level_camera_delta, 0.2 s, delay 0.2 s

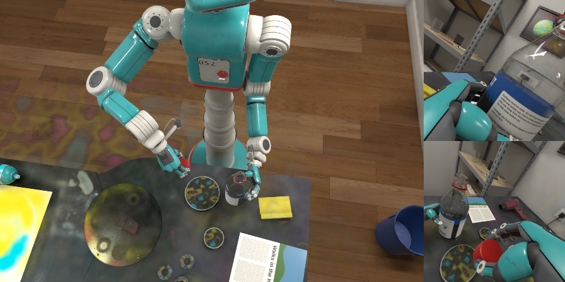R -99 798 285, 39 91 14, 33 0 -94, 27, tips 10 12 82, 15 47 82, 4 50 83, -6 26 38, -14 26 35. L 59 923 245, -78 0 -62, -62 5 78, 58, tips 10 10 80, 14 -58 83, 2 -58 83, -8 -58 81, -18 -55 72. Camera 1022, -3 91 40, 100 3 0

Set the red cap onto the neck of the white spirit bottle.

R545462475500465501485t501516496i499493498m501491497r500500501l500500500 L500500500500500500486t500463500i500523496m501514497r500507500l500502500
